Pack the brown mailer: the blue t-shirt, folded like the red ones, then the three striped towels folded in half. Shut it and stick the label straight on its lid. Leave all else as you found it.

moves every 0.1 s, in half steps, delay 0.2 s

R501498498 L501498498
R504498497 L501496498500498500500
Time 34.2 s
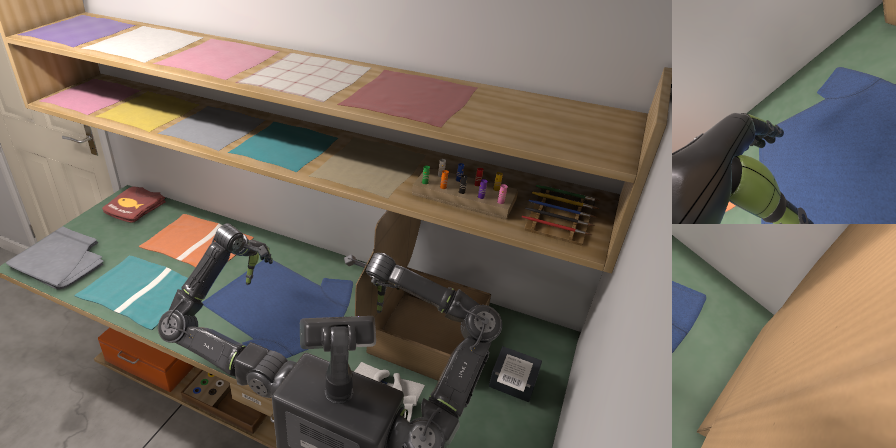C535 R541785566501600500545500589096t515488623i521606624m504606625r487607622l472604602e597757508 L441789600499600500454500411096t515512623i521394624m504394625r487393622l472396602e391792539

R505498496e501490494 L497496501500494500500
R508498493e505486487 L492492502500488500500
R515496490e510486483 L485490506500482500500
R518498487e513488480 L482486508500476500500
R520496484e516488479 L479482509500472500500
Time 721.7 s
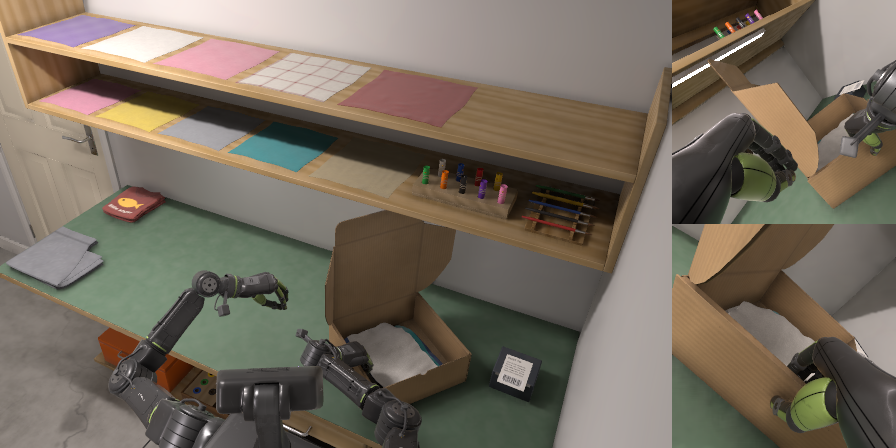C535 R515817527516597517577477560008t516538623i519562625m504559624r487557621l473565609e540772444 L464769540548586515418550473000t514458624i522449625m504448625r487449622l472447610e381773474

Rt499488501i501508501m500508501r500510501l500506500
Rt500489501i502504501r500508501
Rt500494501i503500501m500503501
Rt500493501i502504500m500506501r500507500l500506500
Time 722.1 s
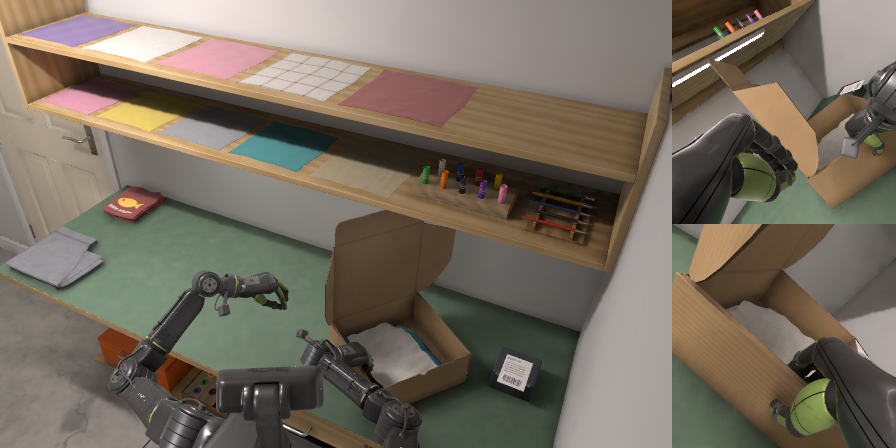C535 R516817527516597517577477560023t515529623i518569625m504566624r487566621l473569609e540772444 L465769540548586515418550473000t514458624i522449625m504448625r487449622l472447610e381773474

hold
Rm500505500
hold
hold
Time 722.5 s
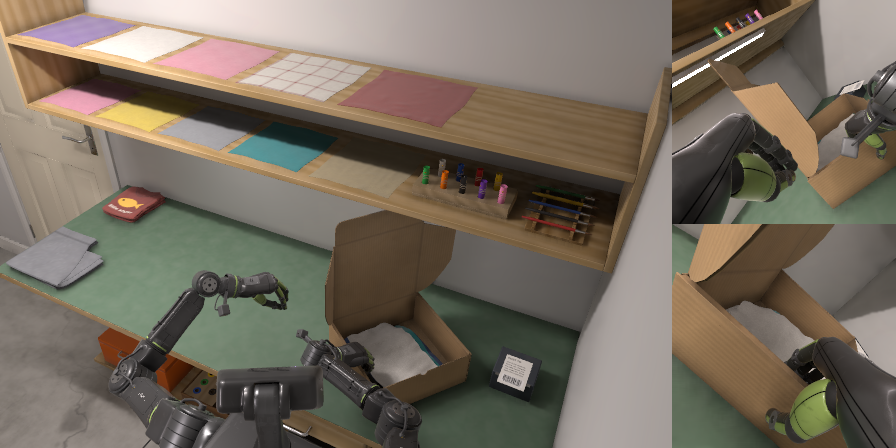C535 R516817527516597517577477560036t515521625i521572625m504572626r487573621l473575609e540772444 L464769540548586515418550473000t514458624i522449625m504448625r487449622l472447610e381773474

hold
R501496498
R501490498
R500482496t500499500i500501500l500501500e499484506
R500468496e502476508
R502456497m500501500r500501500e504468509
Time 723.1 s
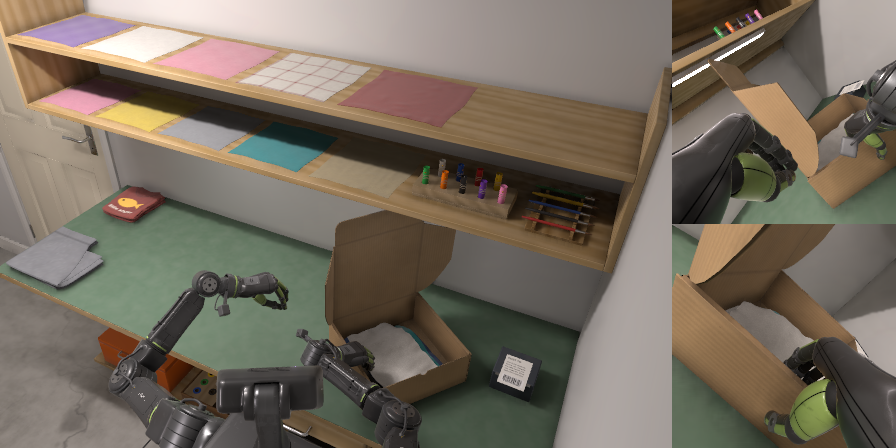C535 R516816527516597517577477560038t515521625i521573625m504574625r487574621l473575609e540771444 L464769540548586515418550473000t514458624i522449625m504448625r487449622l472447610e381773474

R502450497e504466509
R502446497e504462509
R505450496502494497500e515460506 Lt500498499
R508454490504486493500e530468500
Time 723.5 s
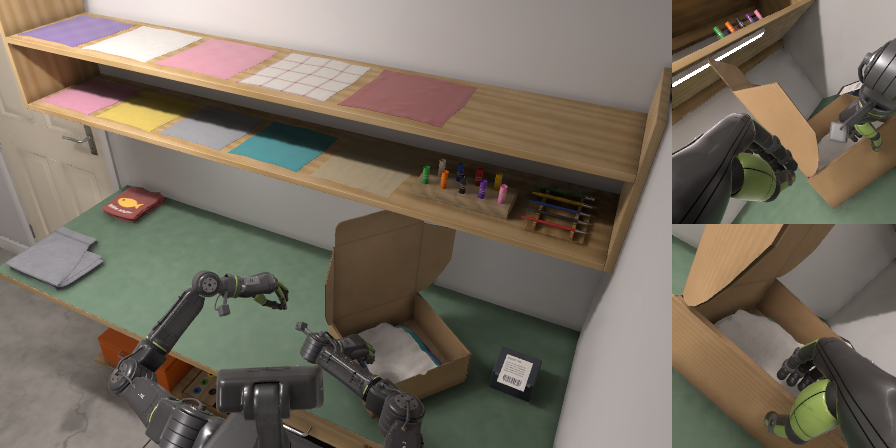C535 R515807526516597517577477560039t514520625i521574625m504574625r487575621l473576609e542763446 L464769540548586515418550473000t514458624i522449625m504448625r487449622l472447610e381773474

R513458484505484491500e537480495
R520458481505484491500e544482490
R524460477507482492500e550482489 Lt501497499
R526466473507482492500e552486485
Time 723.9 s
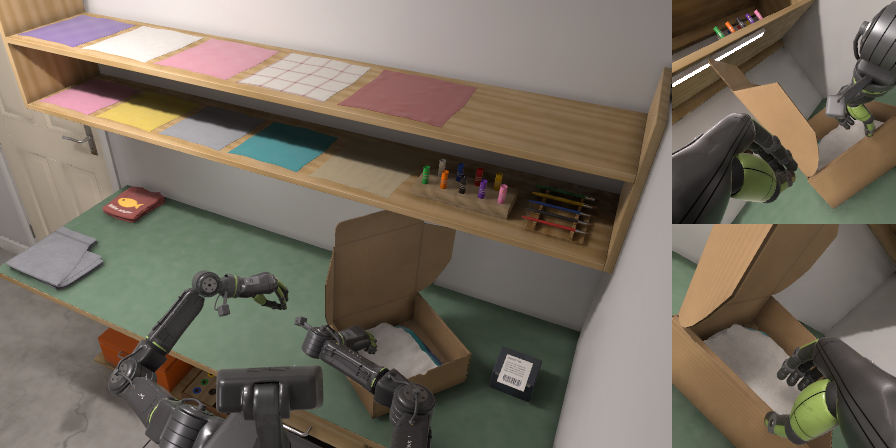C535 R517797525519596521570471566039t514520625i521574625m504574625r487575621l473576609e551758445 L464769540548586515418550473000t514458624i522449625m504449625r487449622l472447610e381773474

R528472474504484493500e547484485
R527478476504488493500
R520486481503492495500
R511490488502494497500
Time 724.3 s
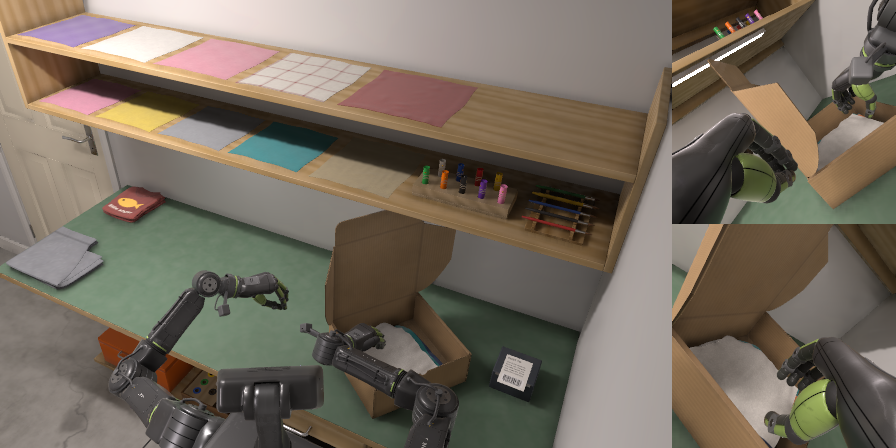C535 R523791520522594528559465573039t514520625i521574625m504574625r487575621l473576609e562754441 L465769540548586515418550473000t514458623i522449625m504449625r487449622l472447610e381773474

R504494493
hold
R502498497
hold
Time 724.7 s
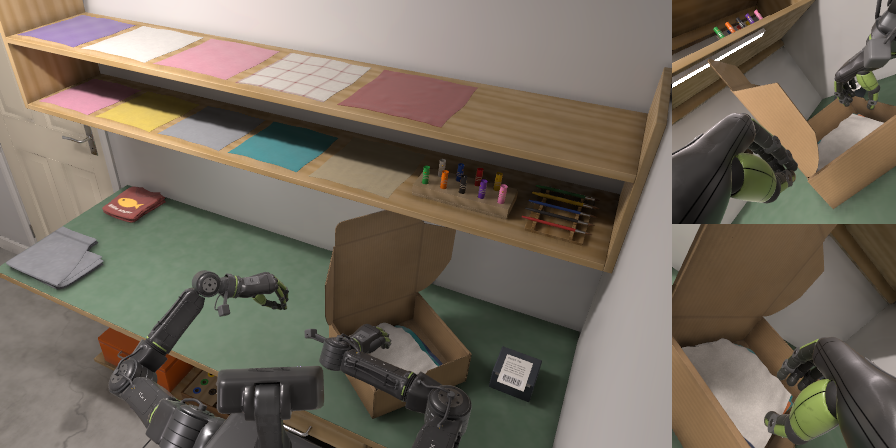C535 R525789519523593530555462574039t514520625i521574625m504574625r487575621l473576609e565754440 L464769540548586515418550473000t514458623i522449625m504449625r487449622l472447610e381773474

hold
R505496498503500502500
R511496501506500501500
R518494508513502501500
R529492514520502502500
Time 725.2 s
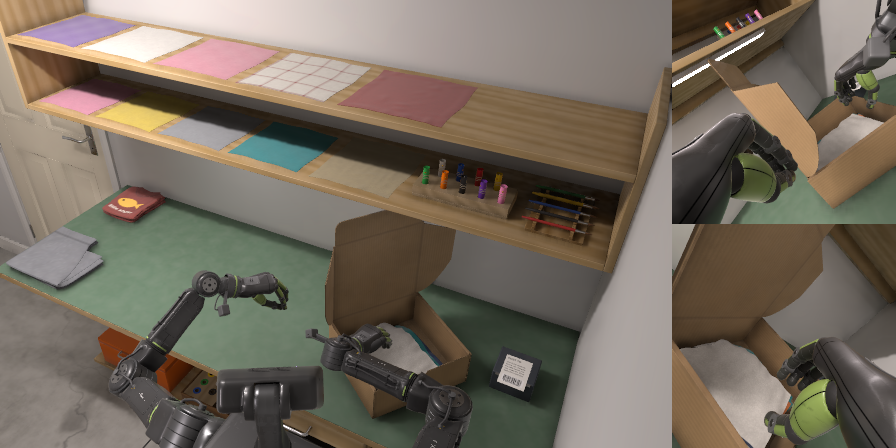C535 R526789519522592532556461573039t514520625i521574625m504574625r487575621l473576609e566754440 L464769540548586515418550473000t514458623i522449625m504449625r487449622l472447610e381773474

R537492516524502502500
R542492519528502504500
R542492519529502505500
R542492519530502503500
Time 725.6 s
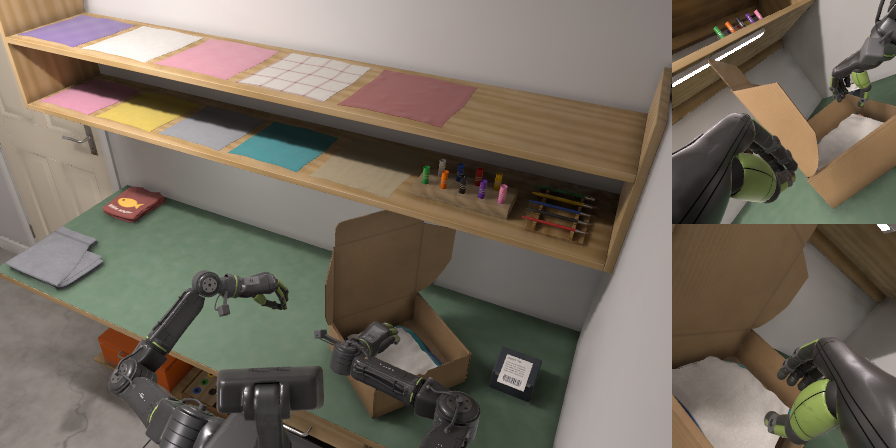C535 R534787524521586547558450565039t514520625i521574625m504574625r487575621l473576609e571756436 L464769540548586515418550473000t514458623i522449625m504449625r487449622l472447610e381773474

R541490521529502502500e520508484
R543492522529502502500
R543490522530502503500
R541492521529502502500
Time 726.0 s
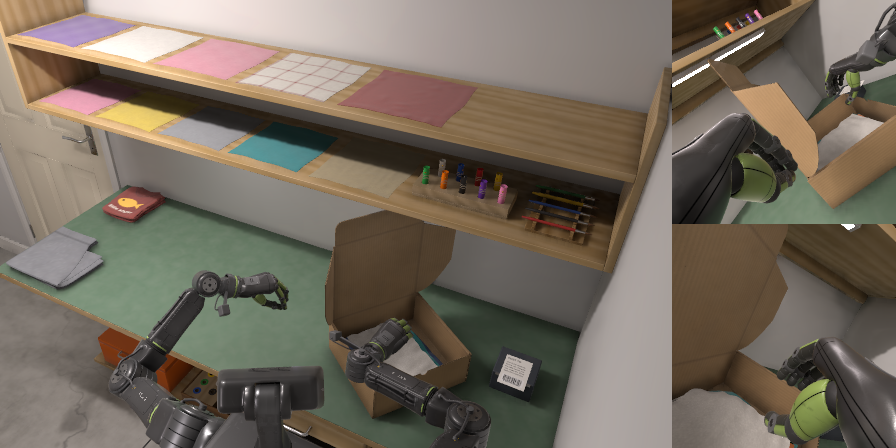C535 R543785530520574564560439552039t514520625i521574625m504574625r487575621l473576609e575759433 L464769540548586515418550473000t514458623i522449625m504449625r487449622l472447610e381773474

R541492521529500502500
R543492522530500503500
R543492522530502503500e501516494
R541492521530502503500e496514500
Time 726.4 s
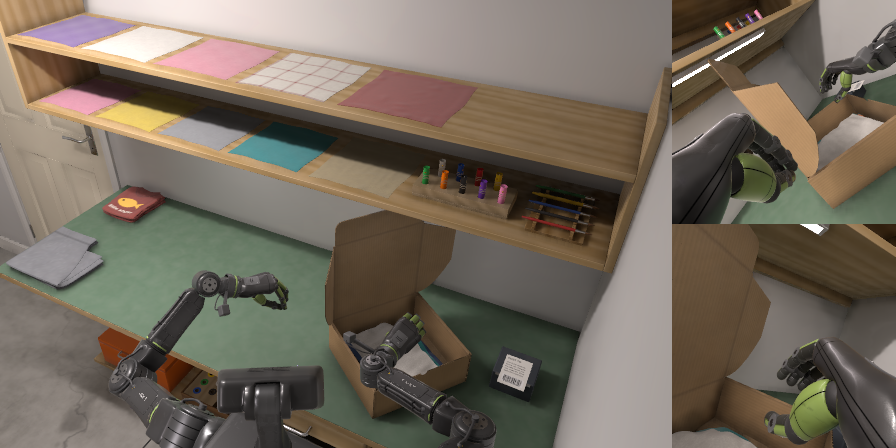C535 R552783536519560578562431538039t514520625i521574625m504574625r487575621l473576609e578764430 L464769540548586515418550473000t514458623i522449625m504449625r487449622l472447610e381773474

R541490521530502503500
R541492521529502502500
R540492522529502502500
R540492522529502502500
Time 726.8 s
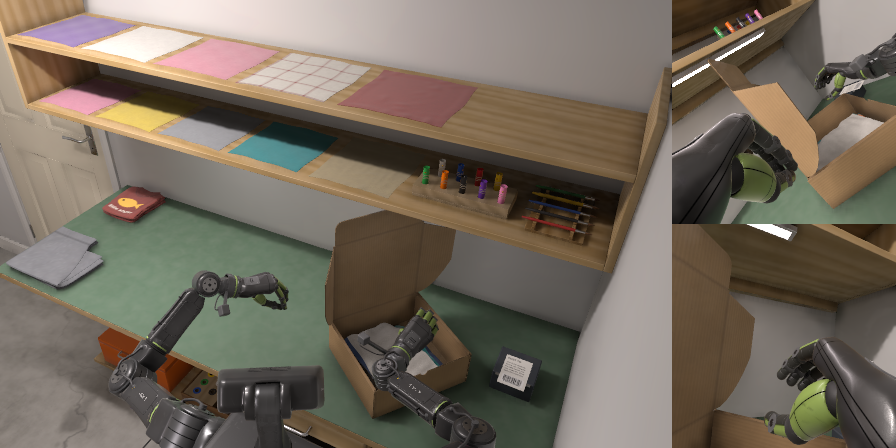C535 R561782541519542589564426521039t514520625i521574625m504574625r487575621l473576609e577767429 L464769540548586515418550473000t514458623i522449625m504449625r487449622l472447610e381773474

R538492519526502503500
R531492515523502504500
R520494509517500503500
R514496503509500500500
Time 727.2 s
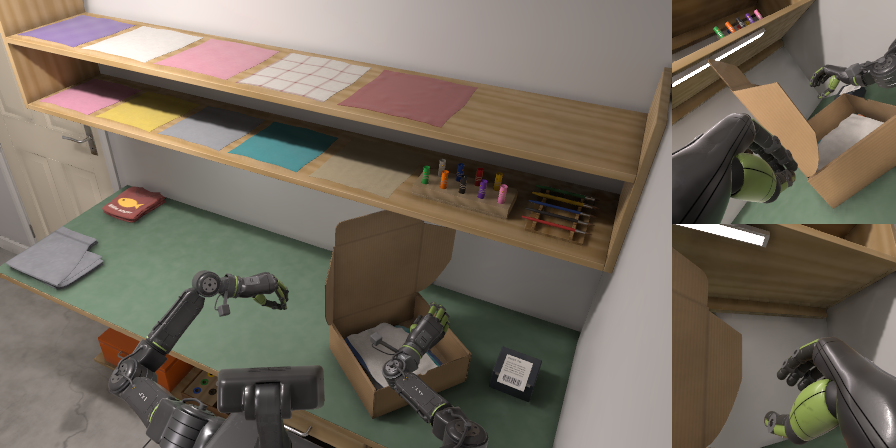C535 R568780547520525595566425506039t514520625i521574625m504574625r487575621l473576609e573771431 L465769540548586515418550473000t514458623i522449625m504449625r487449622l472447610e381773474

R507496499504502500500
hold
hold
hold
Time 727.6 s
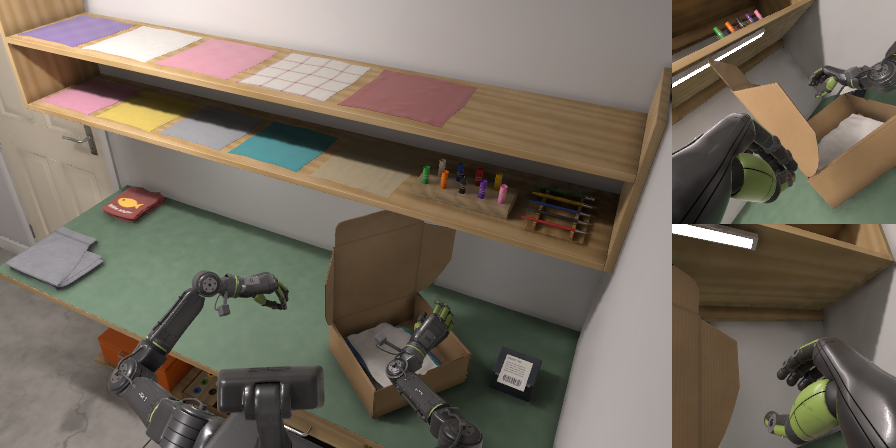C535 R570779548520521596566425502039t514520625i521574625m504574625r487575621l473576609e571771432 L464769540548586515418550473000t514458623i522449625m504449625r487449622l472447610e381773474

hold
R505496491 L503498495 B501500502
R508496486 L507498492500502500500 B503500504
R510498483500502500500 L509498491 B505499506
R512500479500504500500e513496493 L510498490502504501500 B506499508
R513500473500504500500 L514496487502504501500 B507499510
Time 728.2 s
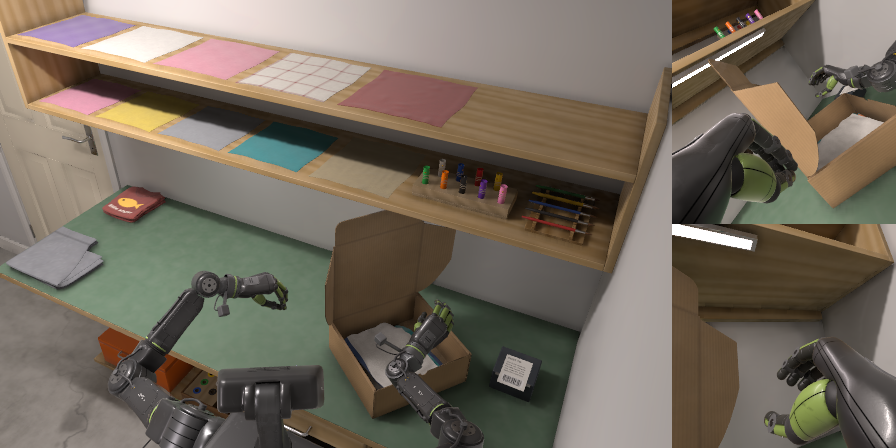C535 R570779547520521596566425503039t514520625i521574625m504574625r487575621l473576609e573772432 L464769539548586515418550473000t514458623i522449625m504449625r487449622l472447610e381773474

R513496468500504500500 L513496484500504500500 B508499511
R516496463500506500500 L514496483500506500500 B510498513
R520498461500506500500 L518498480500506500500 B511498514
R522498457502506501500 L522498480500506500500i499503499 B512498516
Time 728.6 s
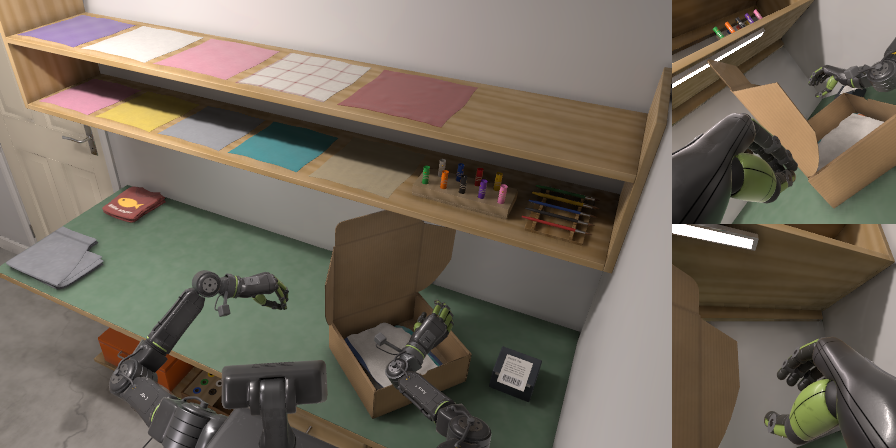C535 R570779547520521596566425503039t514520625i521574625m504574625r487575621l473576609e579771435 L464769540548587516418550473000t514458623i522449625m504449625r487449622l472447610e381774475

R524498454502506501500 L523498479500508500500 B513498517
R523498451500508500500e528500474 L522496478500508500500 B514498519
R524498449500508500500e531494474 L523498476500508500500 B514497519
R523498446501508498500 L524498474500508500500 B515497520
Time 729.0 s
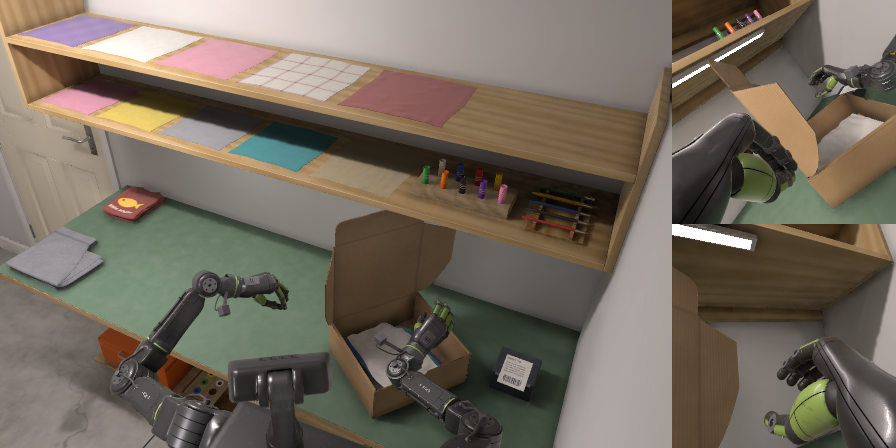C535 R570779547520521596567425502039t514520625i521574625m504574625r487575621l473576609e586772439 L465769539548587515418550474000t514458623i521449625m504449625r487449622l472447610e382775475

R528498442500508500500 L526496473500508500500 B516498521
R528498442500508500500 L527496476500508500500 B516498522
R527496444500510500500 L527498476500510500500 B516497522
R527498444500510500500e527498472 L526498473500510500500 B517497522
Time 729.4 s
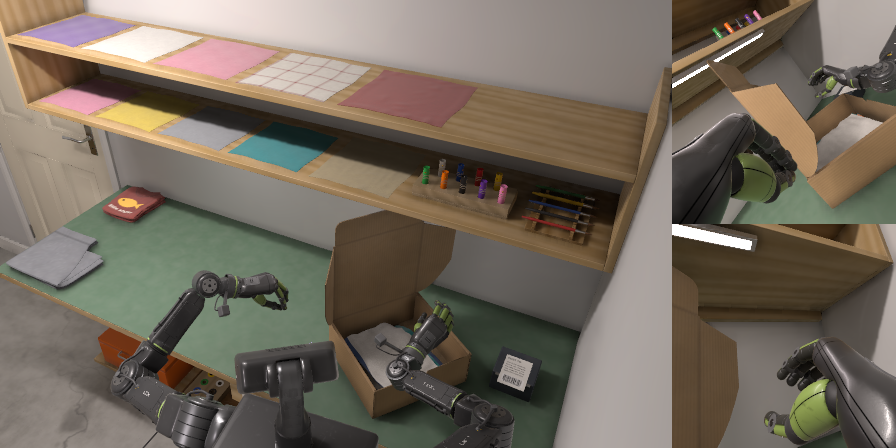C535 R570779547520521596566425503039t514520625i521574625m504574625r487575621l473576609e594772445 L464769539547587515418550473000t514458624i521449625m504449625r487449622l472447610e382776476

R528498442500508500500e527496472 L527496472500508500500 B517497522
R528498442502508501500e526498469 L526498473500508500500 B516497522
R527498444502508501500 L525496475500508500500 B516498522
R526498446500508500500 L525496475500508500500 B516498521
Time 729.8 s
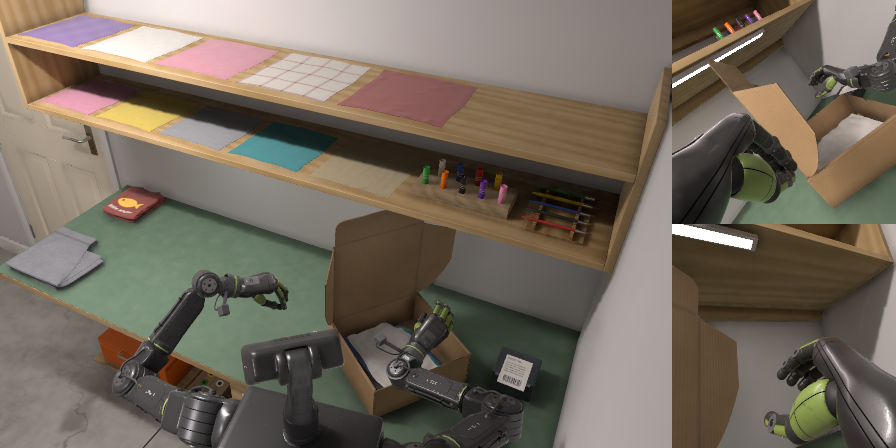C535 R570779547520521596566425503039t514520625i521574625m504574625r487575621l473576609e601771452 L465769539547587515418550473000t514458624i521449625m504449625r487449622l472447610e382777476

R524498449500508500500 L523498476500508500500 B515498520
R524498449500508500500 L522498478500508500500 B514497519
R523496451501508498500 L522498478500508500500 B513498518
R523496455501508498500e517494482 L523496479500508500500 B513498517
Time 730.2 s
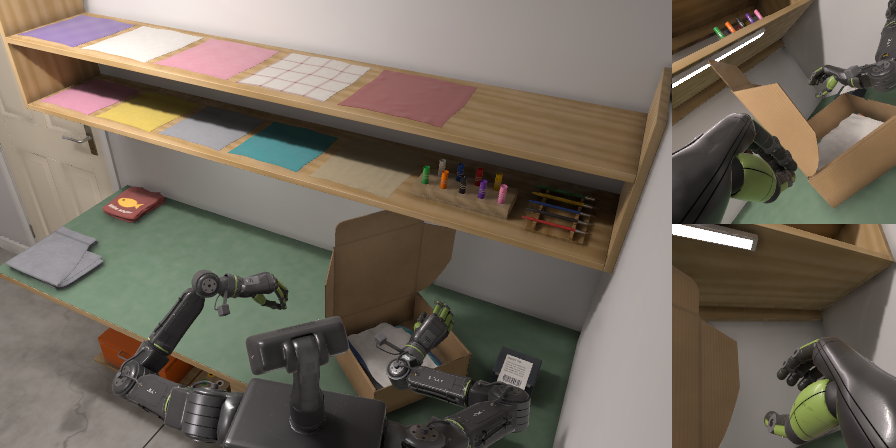C535 R570779547520521596566425503039t514520625i521574625m504574625r487575621l473576609e606772459 L464769539547587515418550473000t514458624i521449625m504449625r487449622l472447610e382778477

R519498458500506500500 L520498481500506500500 B512498516
R516498463500506500500 L516498484500506500500 B511498514
R516498468500506500500 L514498483 B509498512
R514498471 L512498486503504499500i500502499 B508499511
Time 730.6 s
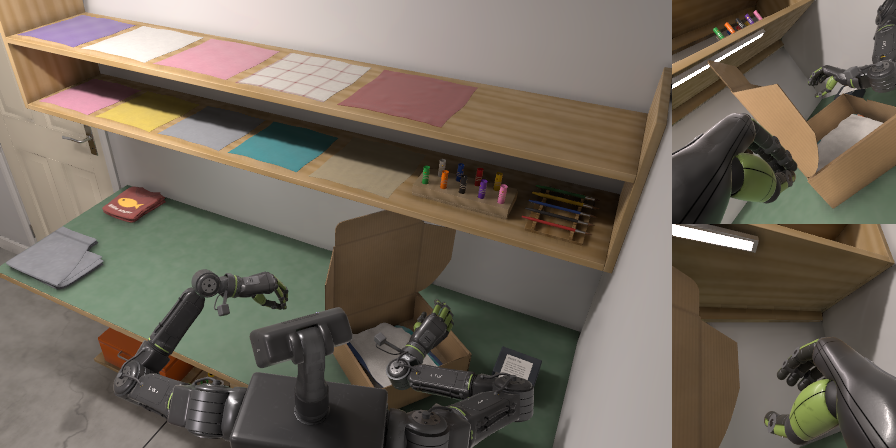C535 R570779547520521596566425503039t514520625i521574625m504574625r487575621l473576609e609771465 L464769539547587515418550473000t514458624i521449625m504449625r487449622l472447610e382779478

R512498475502504501500 L511498488 B507499510
R509498480 L509496489500504500500 B506499507
R508498486500502500500 L507498492 B504499505
R505498491 B502500503
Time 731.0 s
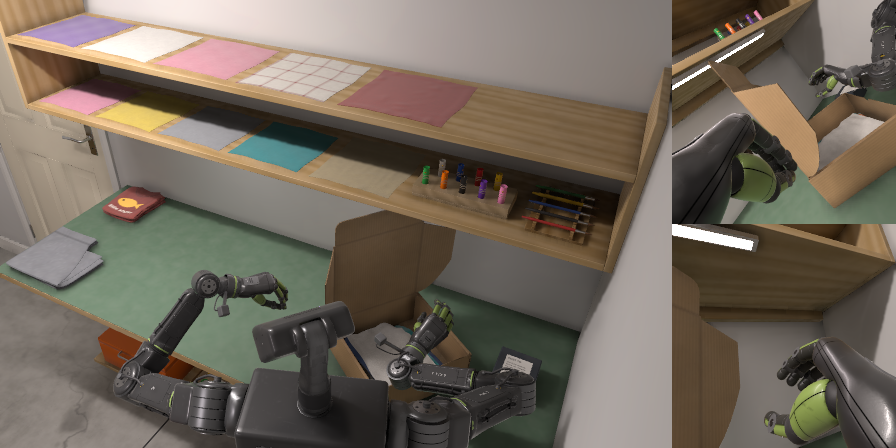C535 R570779548520521596566425502039t514520625i521574625m504574625r487575621l473576609e611772468 L464769539547587516418550473000t514458623i521449625m504449625r487449622l472447610e381779478

R501498494
hold
hold
L501498498
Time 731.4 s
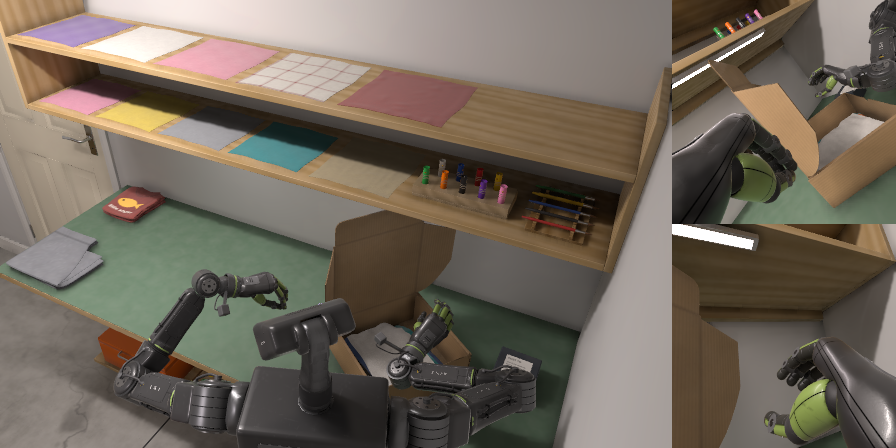C535 R570779548520521596566425503039t514520625i521574625m504574625r487575621l473576609e611772469 L464769539547587516418550473000t514458623i521449625m504449625r487449622l472447610e381779478

hold
hold
hold
hold
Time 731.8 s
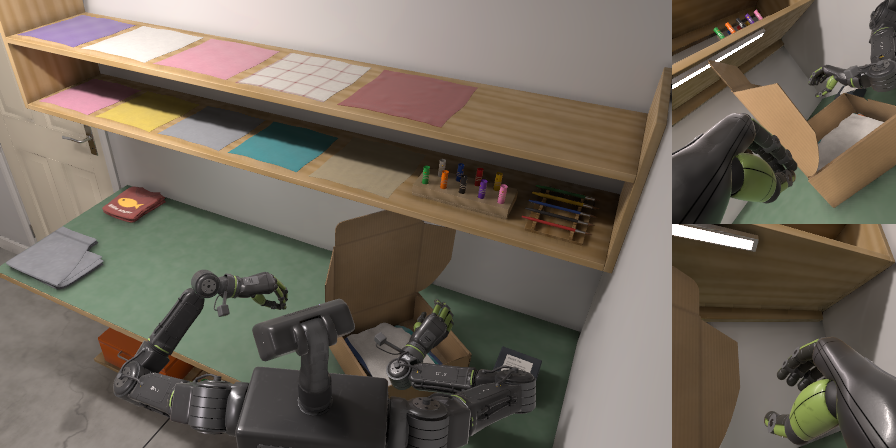C535 R570780548520521596566425503039t514520625i521574625m504574625r487575621l473576609e611772469 L464769539547587516418550473000t514458623i521449625m504449625r487449622l472447610e381779478

Rt504501500i500503500 Li500503499
Rt527514498i501519499m500510502r500504501l500501500
Rt548535487i503541493m500532502r499515501l497509499
Rt549555470i505558478m500557493r497548493l493523495
Rt524564457i504546477m501564478r496561480l490534487
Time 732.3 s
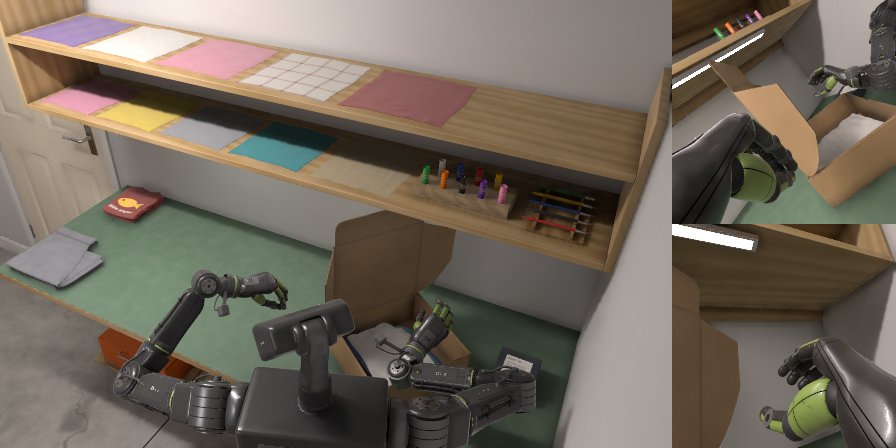C535 R570779548520521596566425503043t540532623i522593625m504586628r487580622l472578609e611772469 L464769539547587516418550473000t514458623i522449625m504449625r487449622l472447610e381779478

Rt496554460i503528479m501541481r496550477l491532483
Rt486532476i501511490m501518487r498524482l495522484
Rt493512489i500501499m500507493r500503497l498508493
Rt499501500i499485510m500497502r500495504l500502498
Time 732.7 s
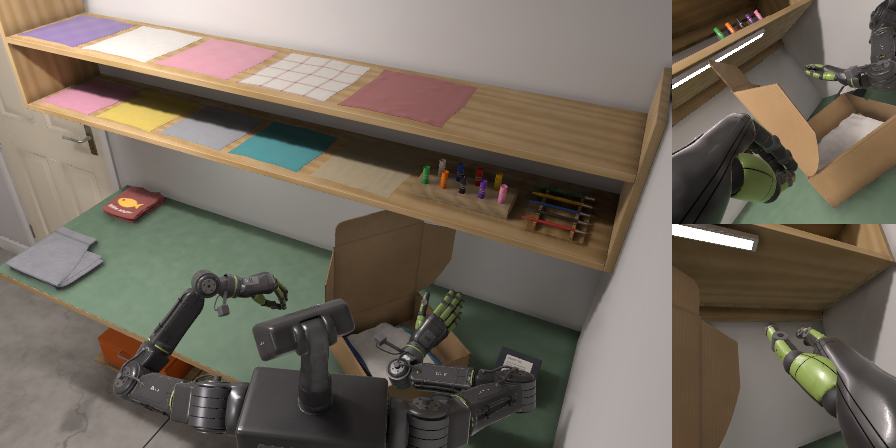C535 R570779548520521596566425503029t562599577i526640600m505646609r483641602l462616593e611772469 L464769539547587516418550473000t514458623i522449625m504449625r487449622l472447610e381779478

Rt504497502i498461514m500473512r502480512l501494504
Rt502496504i497452507m500449510r503458512l504475509
Rt501497503i498459497m500446499r503449502l506459505
Rt502497501i499475492m500464493r502459493l505462498
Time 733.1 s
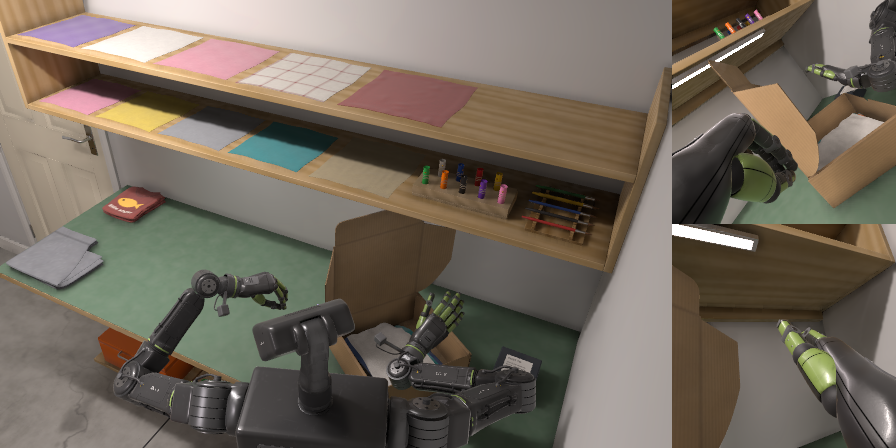C535 R570779548520521596566425503000t562599577i524605613m505621619r485620613l463610596e611772469 L464769539547587516418550473000t514458623i522449625m504449625r487449622l472447610e381779478

Ri500489494r501480493l503477494
Rt502498501m500494498r500493497
Rr500497498l501496497
Rt502498502i500501501m500499499l501497498
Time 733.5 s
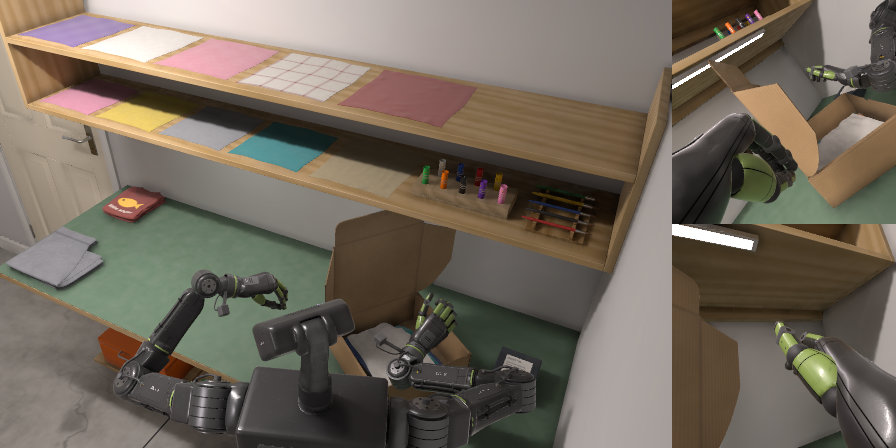C535 R570779548520521596566425503000t564596579i523580605m505585612r487580607l468571593e611772469 L464769539547587516418550473000t514458623i522449625m504449625r487449622l472447610e381779478

Rt511481513i499505511m500502503r501500500 Lt501497499
Rt508450531i498514518m500507507r500506507l500503505
Rt482421542i498522516m500513510r501517514l502516513 Li499503499
Rt448412532i499518508m499518511r500524514l503529512
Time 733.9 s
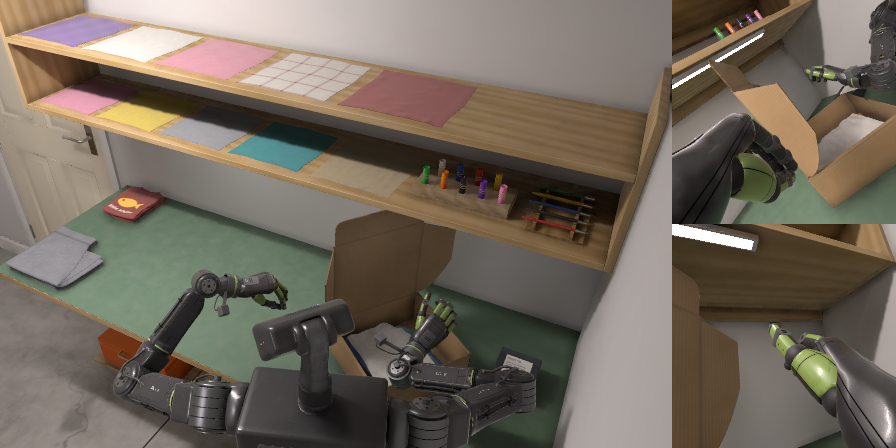C535 R570779548520521596566425503000t574578592i522587616m505587615r487580608l469569593e611772469 L464769539547587516418550473000t514458623i522449625m504449625r487449622l472447610e381779478

Rt445436515i499508503r501521508l502533502
Rt467466501l502518498
Rt489486497i500501500m500503501
Rt493495499r500501500l501500500
